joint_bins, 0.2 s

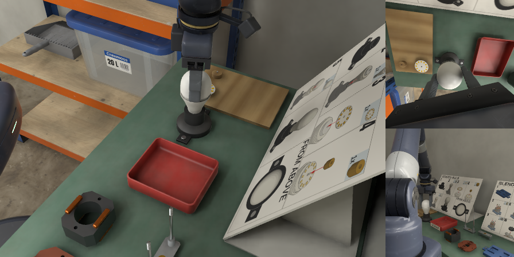R joints -21 42 85 0 53 24, 499 169 109, 0 0 -100, -4 -100 0, 57. Torso joints 514. Camera 493 -394 547, 1 71 -70, 100 3 3

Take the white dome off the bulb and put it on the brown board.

127 123 123 128 139 129 119 128
